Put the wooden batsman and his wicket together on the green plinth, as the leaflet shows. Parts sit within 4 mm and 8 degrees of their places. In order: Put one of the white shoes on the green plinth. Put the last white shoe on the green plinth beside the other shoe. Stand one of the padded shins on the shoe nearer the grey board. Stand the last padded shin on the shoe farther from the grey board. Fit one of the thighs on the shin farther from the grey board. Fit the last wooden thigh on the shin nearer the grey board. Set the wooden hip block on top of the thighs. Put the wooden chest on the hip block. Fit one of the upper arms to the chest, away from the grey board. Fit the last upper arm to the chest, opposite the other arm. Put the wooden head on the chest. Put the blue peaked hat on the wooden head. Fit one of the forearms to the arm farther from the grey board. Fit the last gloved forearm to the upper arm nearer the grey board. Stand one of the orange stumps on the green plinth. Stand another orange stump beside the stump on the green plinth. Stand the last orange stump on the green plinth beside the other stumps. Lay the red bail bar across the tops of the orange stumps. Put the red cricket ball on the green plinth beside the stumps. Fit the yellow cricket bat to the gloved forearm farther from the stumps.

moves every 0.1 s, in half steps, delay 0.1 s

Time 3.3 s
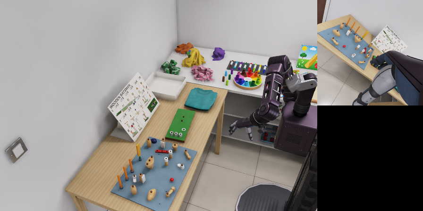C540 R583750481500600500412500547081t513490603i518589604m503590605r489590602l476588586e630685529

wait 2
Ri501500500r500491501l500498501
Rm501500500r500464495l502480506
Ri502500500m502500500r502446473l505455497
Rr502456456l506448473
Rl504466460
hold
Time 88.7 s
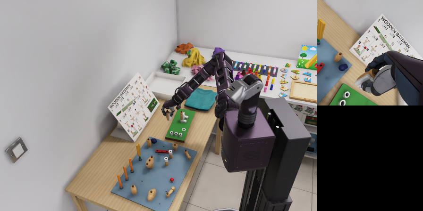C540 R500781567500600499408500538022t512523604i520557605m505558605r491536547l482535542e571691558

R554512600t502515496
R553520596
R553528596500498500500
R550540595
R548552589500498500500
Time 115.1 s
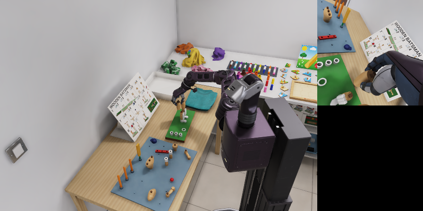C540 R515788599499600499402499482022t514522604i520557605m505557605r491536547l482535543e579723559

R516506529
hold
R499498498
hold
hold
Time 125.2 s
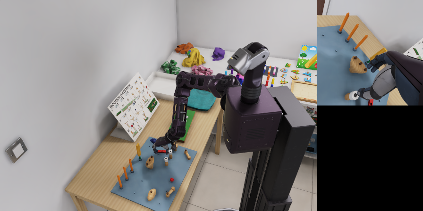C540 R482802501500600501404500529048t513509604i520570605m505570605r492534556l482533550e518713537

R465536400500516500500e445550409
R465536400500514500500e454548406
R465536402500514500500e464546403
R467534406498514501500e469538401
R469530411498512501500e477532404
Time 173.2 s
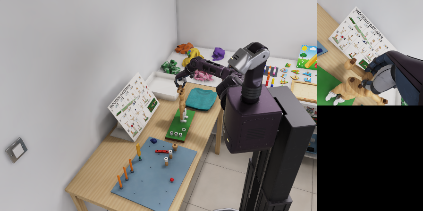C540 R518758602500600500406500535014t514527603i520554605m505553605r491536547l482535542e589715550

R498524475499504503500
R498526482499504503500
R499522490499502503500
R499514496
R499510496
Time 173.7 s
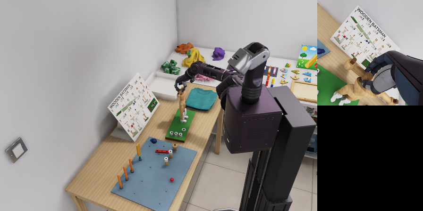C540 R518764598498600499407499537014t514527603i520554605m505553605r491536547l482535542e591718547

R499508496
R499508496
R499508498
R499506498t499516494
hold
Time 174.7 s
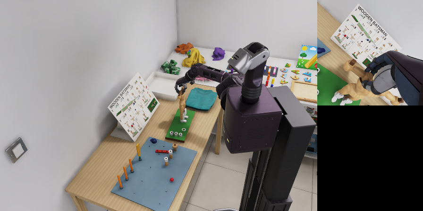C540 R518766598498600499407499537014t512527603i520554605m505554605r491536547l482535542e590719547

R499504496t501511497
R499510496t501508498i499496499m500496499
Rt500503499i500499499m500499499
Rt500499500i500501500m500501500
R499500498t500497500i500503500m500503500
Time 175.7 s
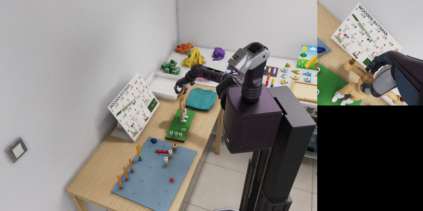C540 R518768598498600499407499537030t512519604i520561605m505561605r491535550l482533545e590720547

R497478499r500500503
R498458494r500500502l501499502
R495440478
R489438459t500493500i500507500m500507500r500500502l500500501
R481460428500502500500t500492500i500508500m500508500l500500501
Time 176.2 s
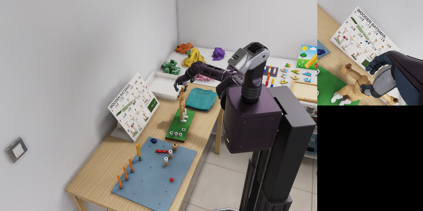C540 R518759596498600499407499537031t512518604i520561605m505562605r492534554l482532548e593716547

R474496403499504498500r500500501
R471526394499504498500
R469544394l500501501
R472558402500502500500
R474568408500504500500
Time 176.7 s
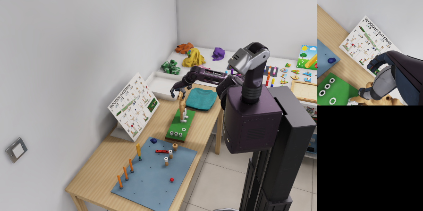C540 R512761575499600499408499539046t512510604i520569605m506569605r492534555l482532549e597721543

R476576415
R477584419500502500500
R480590427499502498500
R482596434499504498500
R486598444500504500500
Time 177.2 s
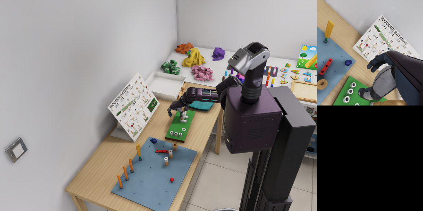C540 R507781554500600500409500542047t512510604i520569605m506569605r492534555l482533550e594735532

R487604449
R489602459500502500500
R491596467502504499500
R494578477
R496560482
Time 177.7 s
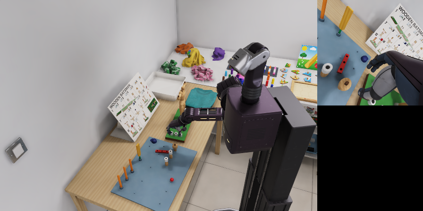C540 R504806543500600500410500544047t512510604i520569605m506569605r492534555l482533550e589747518

R499534490500500500500
R499512496
hold
hold
hold
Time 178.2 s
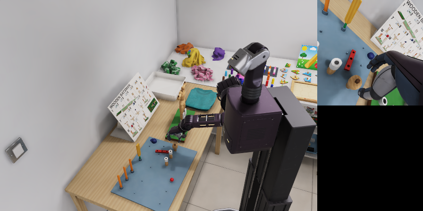C540 R503814541500600500411500545047t512510604i520569605m506569605r492534555l482533550e586750514

hold
R500498500
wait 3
R499520492500502500500
R501540483
R499546484
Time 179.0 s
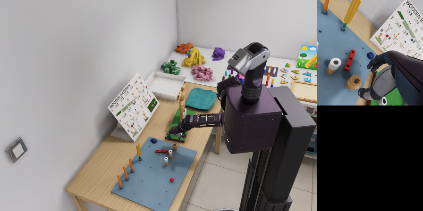C540 R504817540500600500411500545047t512510604i520569605m506569605r492534555l482533550e585751512

R499538492t500505500i500495500m500495500
R499528498
R499518498
R499508498t501505500
R499502498t500500501i500500501
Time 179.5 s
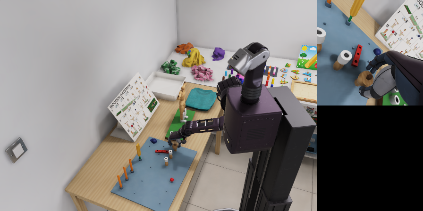C540 R504824539500600500411500546038t512514604i520564605m505565605r492534555l482533550e583752511

Rt501507500i500496500m500496500r500500499l500500499
Rt500503500r500499500l501500500
Rt500504500i500494500m500495500
Rt500499500i500499500m500495500
Rm500498500
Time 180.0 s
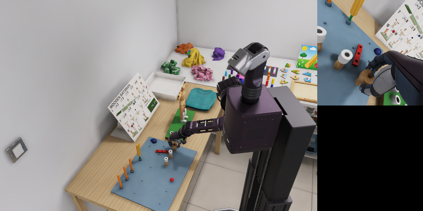C540 R504825539500600500411500546030t513518604i520561606m505561605r492533555l483533550e583752511

Rt500508498i499497499m500498499l500500499
Rt501517496i499493498m500496498r500500498l500500498
Rt501512498i499495499m500497499
Rt501512498i499493499m500496499r500500497l500500498
Rt501512497m500495498l501500498
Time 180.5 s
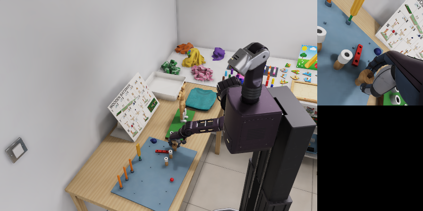C540 R504825539500600500411500546027t513520604i520561605m506560605r492533553l482533548e583752511

Rt501513497i499491498m499493498r500500498
Rr500500498l500500498
Rt501514497r500500498l500500498
R497490499
R496472499m500495499r500500498l500500498
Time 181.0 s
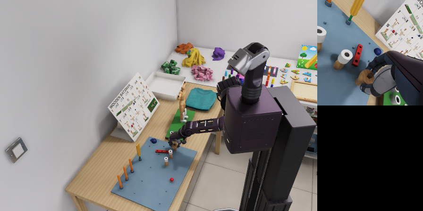C540 R504824539500600500411500546027t513520604i520560605m505559605r492533550l482533545e583752511

R489450504
R482432510
R475418519500498500500
R474406530r500501499l500501499
R477406539499496498500t501516496i499491498m500493498
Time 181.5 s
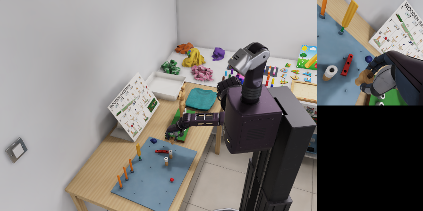C540 R500809542500600500411500545027t512520604i520560605m505559605r492533549l482533544e584750515

R482404546500496500500t502517495i499490498
R487406555500496500500t502518495r500501499l500501500
R492408559500496500500t501514496i500492498m500495498
R499412566500496500500
R504416568500496500500r499501500
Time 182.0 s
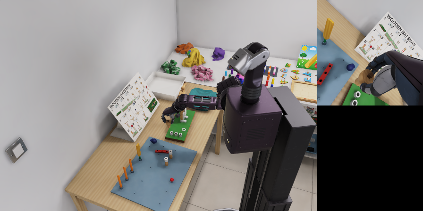C540 R496783557500600500409500542026t512520604i520560605m505559605r492535547l482535543e583738534

R507422571500496500500
R512424576500496500500
R516428579500496500500
R521430582500496500500r500501499
R526436584t502516496i498491498m500493498
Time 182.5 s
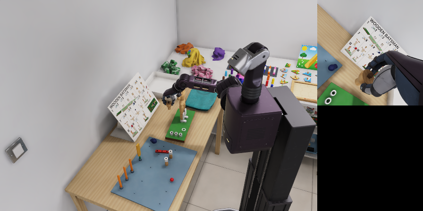C540 R500764577500600499408500538026t512520604i521560605m505559605r491535547l482535543e584725545

R531442582502496499500t502518495i498490498m500492498
R539446586502496499500t502520494i498489497m500491497
R543452587502496499500m500492497
R550462582
R555474570499498498500
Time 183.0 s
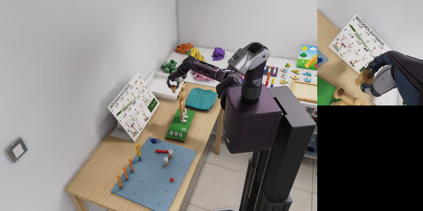C540 R510752599499600500406500535026t512520604i520559605m505558605r491536547l482535543e583716551

R557488557499498498500
R553498539502498499500
R539504523
R519504506
Rt502514497i499492499m500495499
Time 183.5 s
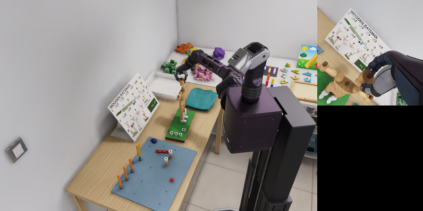C540 R521751609500600500406500534026t512520604i520559605m505558605r491536547l482535543e584714551

hold
hold
hold
hold
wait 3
R498506486499498503500
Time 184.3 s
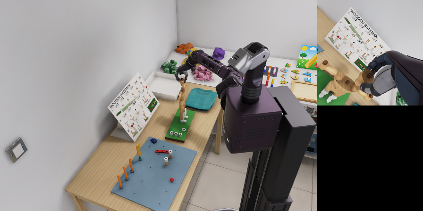C540 R521751609500600500406500534027t513520604i520560606m505559605r491536547l482535543e584714551

R496516476499498504500
R496526476500498506500
R498528482500500506500
R499522490499500504500
R499516496
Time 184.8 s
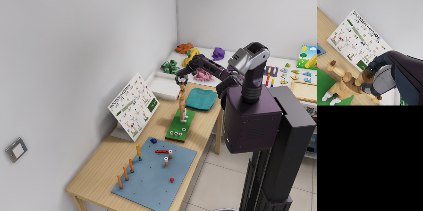C540 R520756605496600499406496533027t513520604i520560606m505559605r491536547l482535543e587719548

R499512498
R499508496
R499508496
R499508496
R499506498
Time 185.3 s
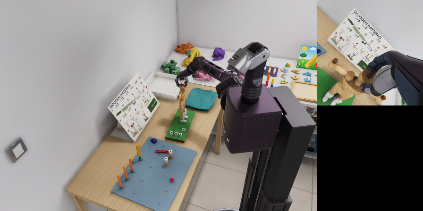C540 R520759605495600499406496533026t513520604i520560606m505559605r491536547l482535543e586720548

Rt501515496i499491498m500494498
R499504498500500500500t501517495i499490497m500493497
Rt501519494i499489497m500492497
Rt502520494i499488497
R497498499500498500500t502514496i499492498m500495498l500500499
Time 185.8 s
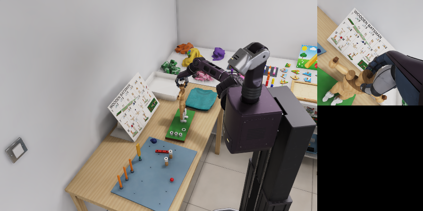C540 R520760605495600499406496533026t512520604i520559605m505558605r491536547l482535543e586720547

R497498497500492500500
R497500497500486500500
R499500496500484500500
R499498498500488500500
R499498498
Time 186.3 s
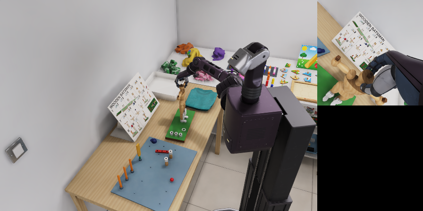C540 R520760605495600499403496524026t512520604i520560605m505559605r491536547l481535542e584720549

hold
hold
R499504496
R499508496t501511498i499494499m500496500
R499508498t500504500i500498500m500499500
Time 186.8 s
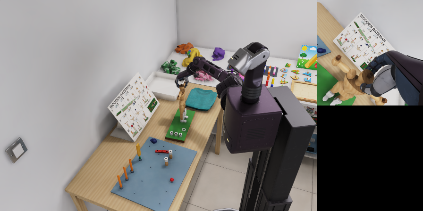C540 R520761605495600498403496523027t512520604i520560605m505559605r491536547l481535542e584720548

Rt500499500i500501500m500501500
Rt500497500i500503500m500503500
Rt500495500i500505500m500505500
R497500497t500493500i500506500m500507500r500499503l501498502
Rt500495500i500504500m500505500l501498504
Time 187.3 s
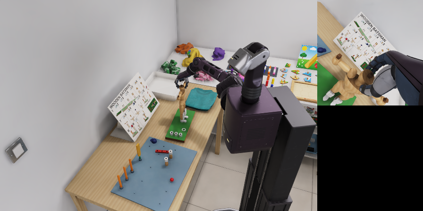C540 R520761605495600498403496523035t512516604i520564606m505563605r491536547l481535542e584720548

Rr500498506
Rr500499503l500500505
hold
R499496498r500500502
R499480498
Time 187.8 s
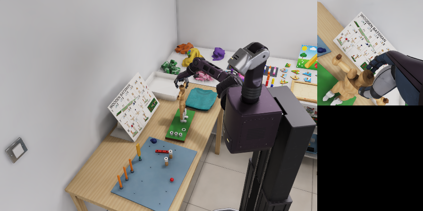C540 R520761605495600498403496523042t512512604i520567605m505567605r491534552l482533549e584720548

R496460495l501500501
R487446485502498499500r500500502
R472446471502496499500t501502500i500499500e504478511
R447470454500486500500t500501500m500499500
R427498438499474498500
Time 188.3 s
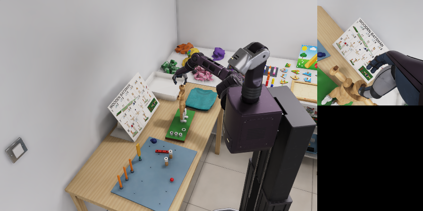C540 R515751600495600499402496519041t513513604i520566606m505566605r492534555l482533550e585716550

R418520430499466498500
R418530430501464497500
R420534431501466497500
R422538431501466497500
R426542434500466500500
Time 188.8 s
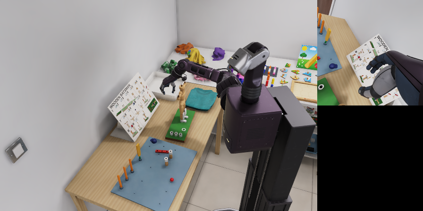C540 R495758583499600499401499490040t512513604i520566606m505566605r492534555l482533550e574717552

R426544434500466500500
R426546434502466499500
R426546436502466499500
R429548439502466499500
R437546443500470500500
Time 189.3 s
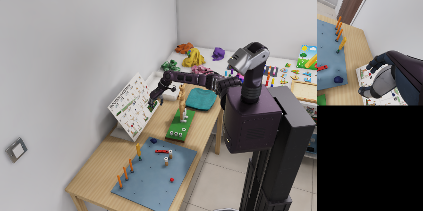C540 R477770568500600500408500461040t512513604i520566606m505566605r492534555l482533550e556720551

R448538452500478500500
R461528464503486501500
R479516480
hold
hold
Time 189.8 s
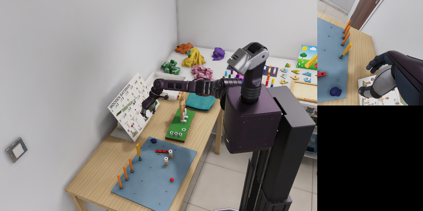C540 R468777560500600500413501451040t512513604i520566606m505566605r492534555l482533550e546724546

hold
R501498497
hold
R501504497e498504501
R501516497e498516501
R501530497e498530501
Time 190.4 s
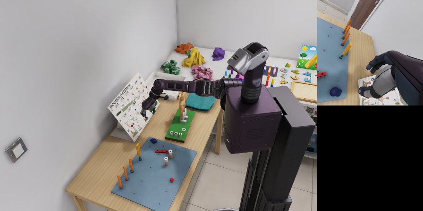C540 R468778560500600500413500451040t512513604i520566606m505566605r492534555l482533550e547724546

R499540498e496540501
R499548498e496546499
R501554497e494550496
R501546497e497544497
R501542497500500500500e497542499
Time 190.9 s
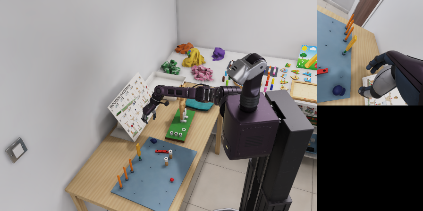C540 R468791560500600500413500451040t512513604i520566606m505566605r492534555l482533550e546736546

R501540497e496542501
R501540497e498542501
R499540498e498542501
R499542498e497544499
R501542497e497544499
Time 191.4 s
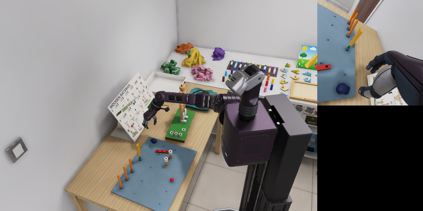C540 R468800560500600500413500451040t512513604i520566606m505566605r492534555l482533550e546745546

R501538497e498540501
R501538497e498540501
R501540497e498542501
R501542497e497542499
R502538499e498540501
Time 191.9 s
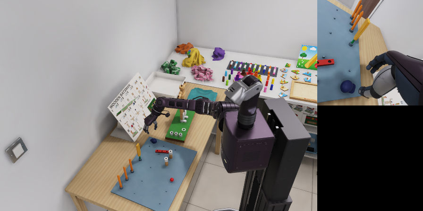C540 R468812560500600500413500451040t512513604i520566606m505566605r492534555l482533550e546758546

R499538498e498540501
R499538498e498542501
R501538497e498542501
R501526497e501536504
R501514497e501522504
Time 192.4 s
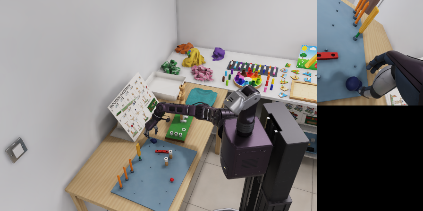C540 R468821560500600500413500451040t512513604i520566606m505566605r492534555l482533550e546768546

hold
hold
R501500497
hold
hold
R508518493
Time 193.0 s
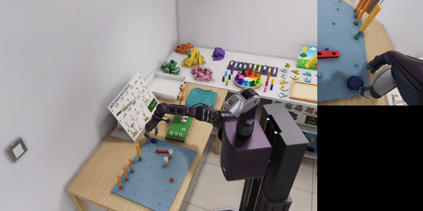C540 R468822560500600500413500451040t512513604i520566606m505566605r492534555l482533550e547769547

R514538491500498500500
R512544492
R505538496t500501500i500499500
R501526496t501506500i500497500m500498500
R501518497t500501500i500499500m501500500
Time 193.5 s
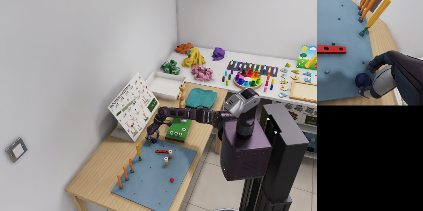C540 R470830559500600500413500450040t512513604i520565606m505566605r492534555l482533550e546772544

Rt500506499i500497499m500497499
Rt500499500i500499500m500499500
R499498498
Rt500503500i500496500m500496500
Rt500504500i500495500m500496500
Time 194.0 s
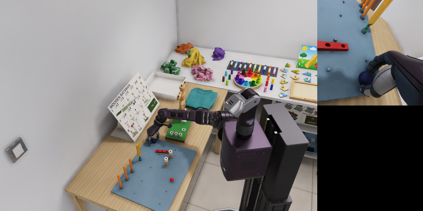C540 R470832559500600500413500450034t513516604i520562605m505563605r492534555l482533550e546773543

Ri500495500m500496500
Rt500499500i500499500m500496500
Ri500501500m500496500
Rt500501500i500498500m500501500
Rt501509498i499495499m500499499
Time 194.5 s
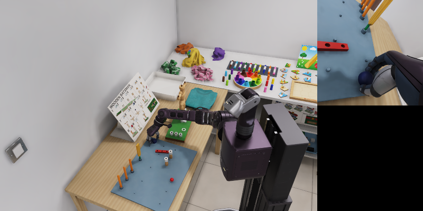C540 R470832559500600500413500450030t513517604i520560606m505558605r492534555l482533550e546773543

Rt501513498i499493499m500497499r500500498l500500498
Rt500507499i500496499m500498499
Rt500507499i500495499m500497499r500500498
Rt501509498i499494499r500500498l501500498
Rt501510498m500496499r500500498
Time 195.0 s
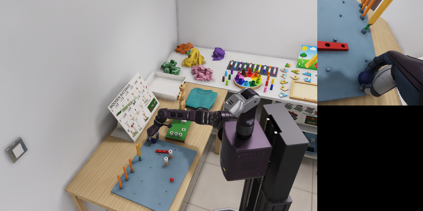C540 R470832559500600500413500450027t512519604i520559606m505559605r492534552l482533547e546773543

Rt501511498i499494499r500500498l501500498
Ri499493498r500500498l500500498
Rm500496499r500500498
R502500499
Rr500501498l500501498
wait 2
R502498499
R501492497r500501499l500501499e500492500
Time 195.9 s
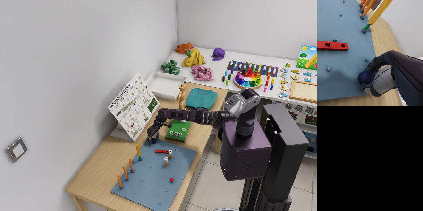C540 R470832559500600500413500450026t512520604i520558605m505558605r492535548l482534543e546773543

R501480497e498482501
R499468498e497470499
R501460497e497462499
R501452497e500456500
R501444497e501450504
